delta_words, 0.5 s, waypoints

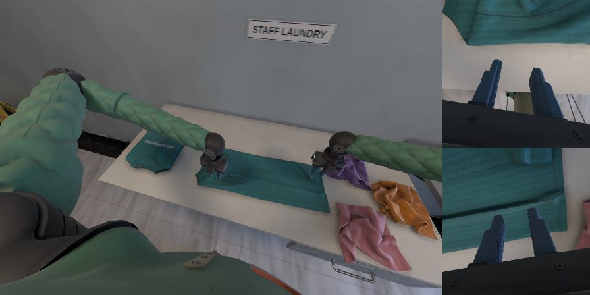R 448 646 394, 0 100 0, 97 0 -24, 29. L -30 645 385, 0 100 0, 90 -1 -44, 35. Base. Head 16 49. Camera 1587, 0 76 65, 100 0 0

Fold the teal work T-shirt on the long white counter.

R right 23 down 4 away 64 tipaway 0 open 3 L right 186 down 4 near 35 ccw 5 B500500500
